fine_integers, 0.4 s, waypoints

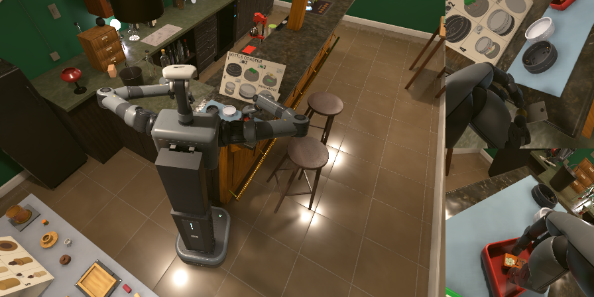R 475 -256 25, 0 1 -100, 24 97 1, 8, tips 16 29 123, 25 63 125, 6 45 63, -14 43 56. L 535 152 68, 2 -4 -100, -54 84 -4, 4, tips 17 -30 108, 25 -56 109, 6 -45 65, -13 -42 58. Base. Camera -642 -262 1131, 61 9 -78, 14 -99 0
47514,-25630,2507,-3826,-31143,-88,831,1579,2911,12305,2492,6261,12471,560,4524,6294,-1354,4263,5639,53521,15220,6841,-8891,30009,-640,374,1719,-3034,10782,2475,-5614,10938,560,-4502,6485,-1346,-4199,5757,0,0,0

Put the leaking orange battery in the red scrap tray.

47419,-25756,4455,-3692,-31151,-95,1439,1586,2553,12304,2496,6653,12473,560,4476,6541,-1349,4215,5835,53552,15197,6850,-8892,30011,-640,31,1839,-3468,10634,2475,-5202,10713,560,-4504,6475,-1333,-4204,5748,1,0,5
